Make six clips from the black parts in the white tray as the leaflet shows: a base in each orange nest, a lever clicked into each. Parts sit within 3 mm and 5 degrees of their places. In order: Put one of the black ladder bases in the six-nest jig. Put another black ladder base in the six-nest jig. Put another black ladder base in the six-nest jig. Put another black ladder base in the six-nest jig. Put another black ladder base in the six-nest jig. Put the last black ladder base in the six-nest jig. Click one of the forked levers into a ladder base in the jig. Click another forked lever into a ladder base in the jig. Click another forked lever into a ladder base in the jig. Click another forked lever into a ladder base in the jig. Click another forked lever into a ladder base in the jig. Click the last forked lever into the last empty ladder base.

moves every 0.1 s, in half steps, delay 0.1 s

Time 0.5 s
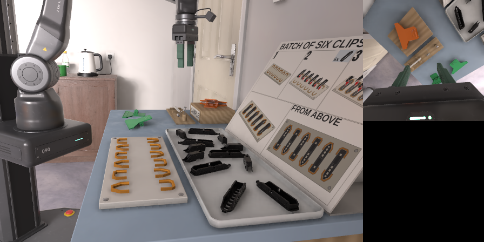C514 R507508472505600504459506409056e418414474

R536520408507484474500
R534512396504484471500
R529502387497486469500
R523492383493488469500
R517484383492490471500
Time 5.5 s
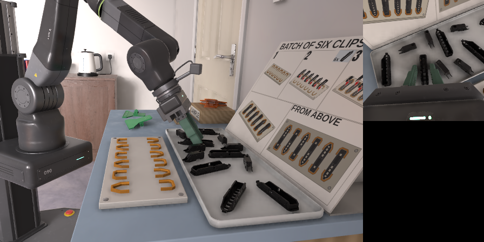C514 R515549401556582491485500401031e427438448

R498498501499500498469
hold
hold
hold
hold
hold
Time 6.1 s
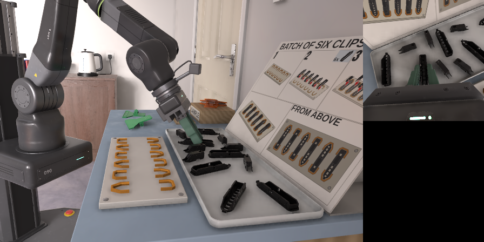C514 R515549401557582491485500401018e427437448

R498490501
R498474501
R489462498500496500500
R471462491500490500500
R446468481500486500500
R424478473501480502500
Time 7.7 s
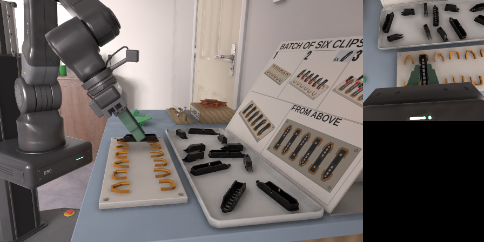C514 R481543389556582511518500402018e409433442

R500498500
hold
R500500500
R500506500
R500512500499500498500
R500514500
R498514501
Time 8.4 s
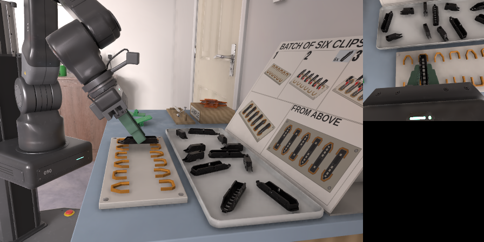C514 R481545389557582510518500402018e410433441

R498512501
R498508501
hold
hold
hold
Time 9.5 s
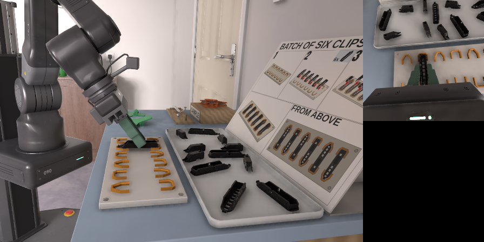C514 R481547389557582510518500402018e411434440

hold
hold
R499500503500500500513
hold
hold
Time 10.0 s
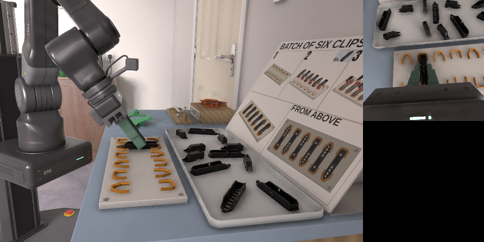C514 R481548389558581510518500402018e411434439

hold
R498496501
R498484501
R503472501
R522468501
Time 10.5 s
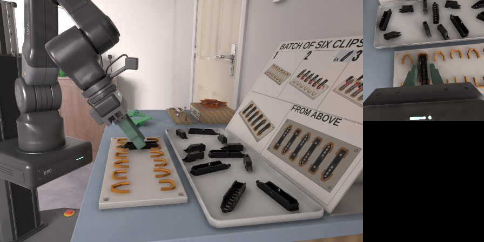C514 R481546389557581510518500402031e410434440

R544470497500502500500
R570478493
R591484492499504498500
R600490493499504498500
R602494492499504498500
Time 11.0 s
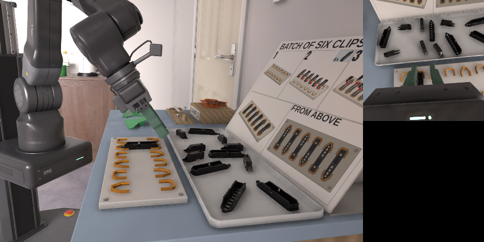C514 R496540387558581509516500401031e416435440

R604498492499504498500
R599502491499504498500
R585506492500504496500
R568508494500504496500
R544508497
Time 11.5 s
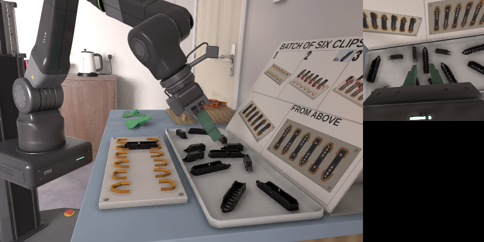C514 R523540384559581507513500401031e432443436

R523508500
R509504501
hold
hold
R498510501
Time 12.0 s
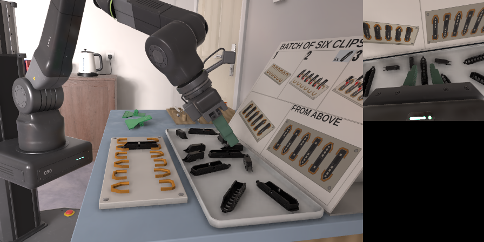C514 R530542384559580507512500401031e436446435

R501520502
R501526502
R499524503
R498518501
R498510501
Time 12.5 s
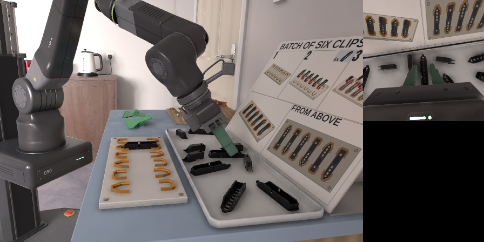C514 R530548384559580507512500401031e438448433

hold
hold
hold
R498498501500500500469
hold
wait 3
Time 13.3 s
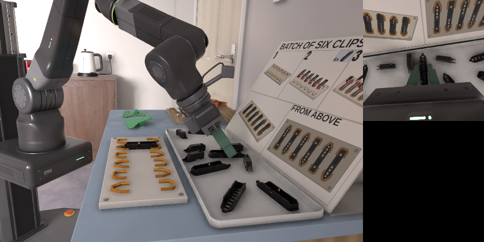C514 R530549384559580507512500401018e439448433

hold
R501490502
R501476502
R491468503
R475468507
R454472515500498500500
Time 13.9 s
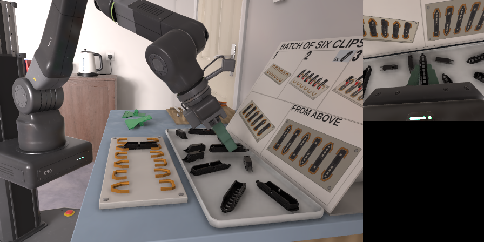C514 R530545384559580507512500401018e437447434

R433476520
R417482524500498500500
R408488528500496500500
R407494530
R405498531501496502500
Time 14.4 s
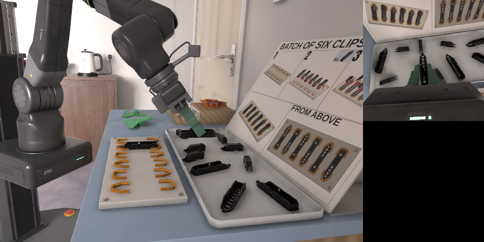C514 R511539390560580508514500401018e423438440

R405502531501496502500
R408506528501496502500
R417508524
R431510521500496500500
R451512516
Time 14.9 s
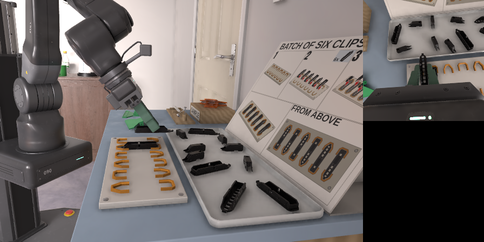C514 R486540398559580510516500401018e408431447

R472514510
R489510504
R496504501
hold
hold
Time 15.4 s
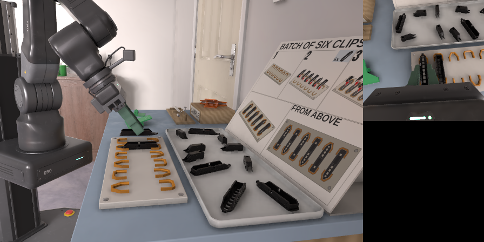C514 R479543400559580510518500402018e405430448

hold
hold
hold
R501500502
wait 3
R498506501
R498512501501500502500
R498516501
R498514501
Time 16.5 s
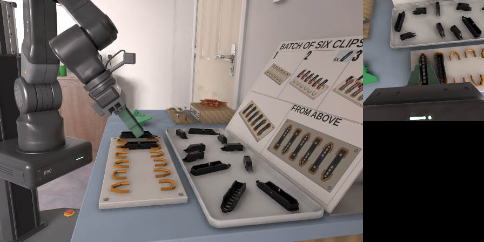C514 R479545400558580511518500402018e406431447

R498510501
R498508501
hold
hold
hold
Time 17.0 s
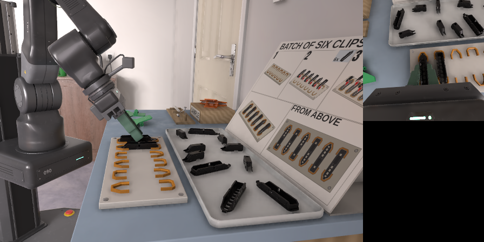C514 R478547400559580511518500402018e407431446

hold
R501500502500500500513
hold
hold
hold
R500492500
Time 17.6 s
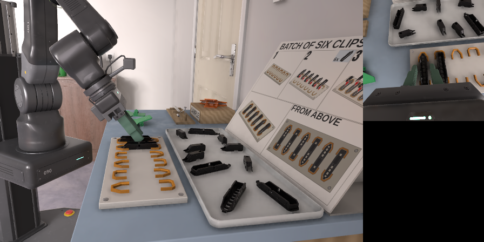C514 R479548400559580511518500402031e407431446

R500478500
R506470504499500503500
R517470513496502508500
R534476524497506516500
R551482534498510524500
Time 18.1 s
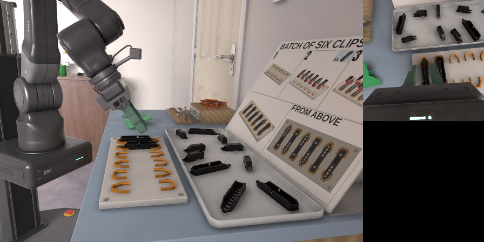C514 R481542402555583509516500401031e405430450

R565488542496512529500
R570492547495512532500
R573496548497514531500
R574498550499514532500
R573502548499514532500
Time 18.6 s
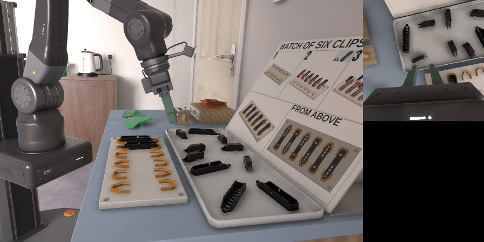C514 R500539413529596501505500400031e416432455

R570506547499514532500
R562510541500512528500
R551512534502508523500
R534512524502506516500
R517512513501504508500
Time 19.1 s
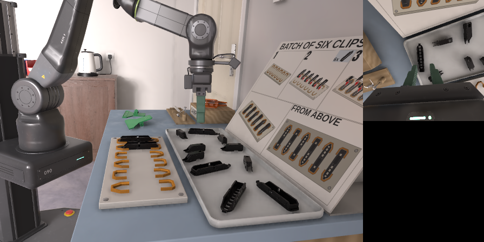C514 R518542424502600500494500400031e438442457

R507508506501502502500
R501504502
hold
R498498501
hold
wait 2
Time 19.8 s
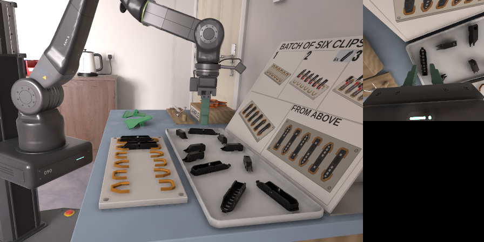C514 R519543426500600500493500400031e442444457

R497498499
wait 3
R497508499
R496516500
R497520499
R498520501
R498514501
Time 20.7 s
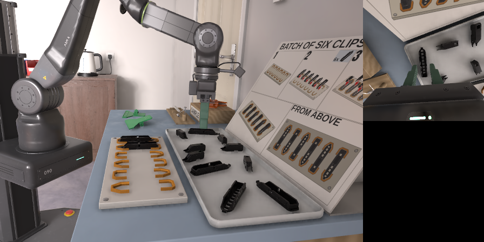C514 R519546425500600500493500400031e443445457

R498508501
hold
hold
hold
R497498499500500500469
hold
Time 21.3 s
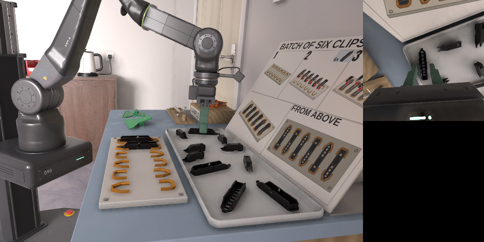C514 R519549425500600500493500400031e444445457

hold
hold
hold
hold
R498490501
R498474501
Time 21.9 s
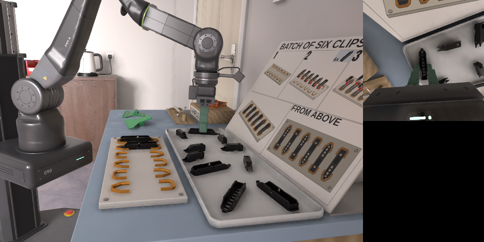C514 R519549425500600500493500400018e444445457

R496466495500508500500
R490472484500522500500
R483478470500540500500
R475482460500556500500
R470486453500566500500
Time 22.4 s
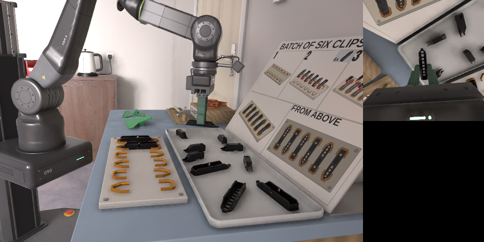C514 R517542421500600500471500404018e441443456

R469490450500570500500
R468492448500572500500
R468492448500572500500
R469494450500572500500
R467496450500572500500
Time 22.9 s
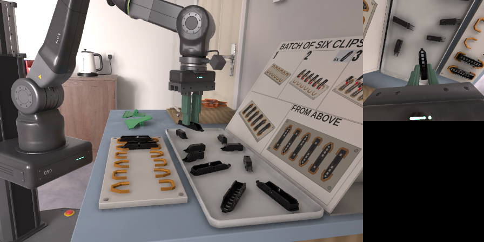C514 R508540407500600500417500445018e436442450

R466496449498572501500
R468496448498572501500
R469498450500572500500
R469500450500572500500
R468500448500572500500
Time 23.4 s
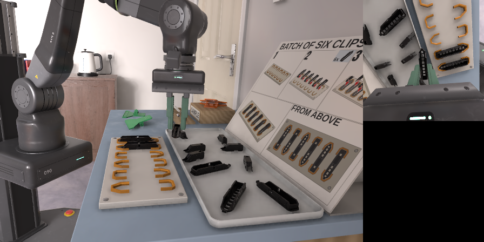C514 R499539392500600500401500511018e433441444

R468500448500574500500
R469502450498574501500
R469502450498572501500
R469502450499572498500
R467504450499572498500
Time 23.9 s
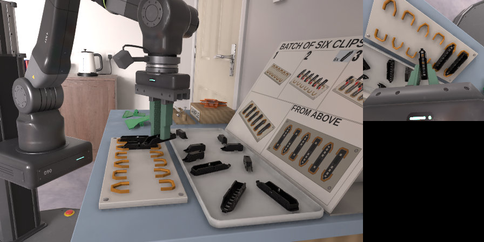C514 R491540378500600500432500573018e431442438

R470508453498566501500
R475510460498556501500
R481510473500542500500
R487508483500526500500
R495506491500514500500
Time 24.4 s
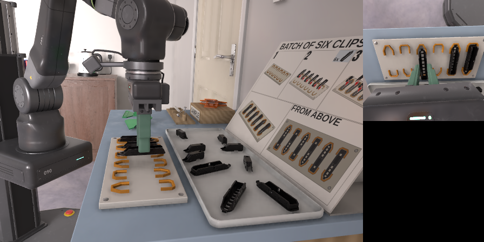C514 R484543367500600500478500598018e430444432

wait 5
R499498503
hold
hold
hold
R501506502
R501512504
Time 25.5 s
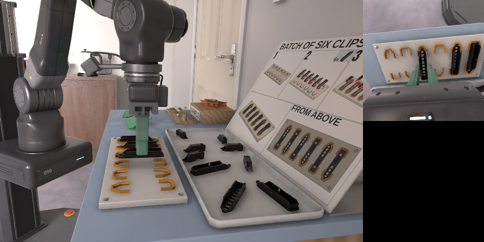C514 R484543366500600500482500598018e430444431

R500516504500502500500
R499514503
R500510500
R498506501
hold
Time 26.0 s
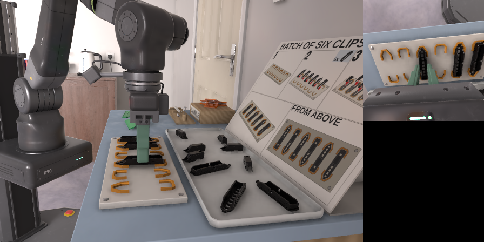C514 R484547366500600500482500598018e432446430

R499500503
hold
hold
R499500503500500500513
hold
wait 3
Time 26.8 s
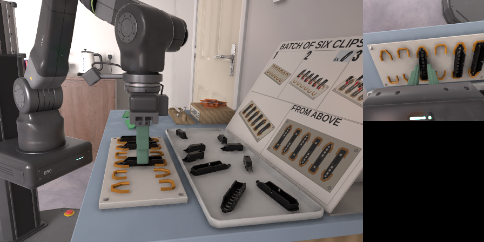C514 R484548367500600500482500598028e432446430

hold
R498490501
R498476501
R507466495500494504500
R522468485498484511500
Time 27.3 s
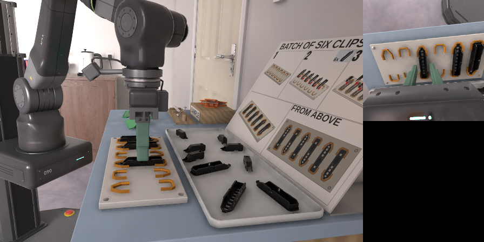C514 R484544366500600500482500598031e431445430

R543476471492472520500
R561482458489460528500
R573488450485452533500
R578494446479446535500
R579496443475444535500
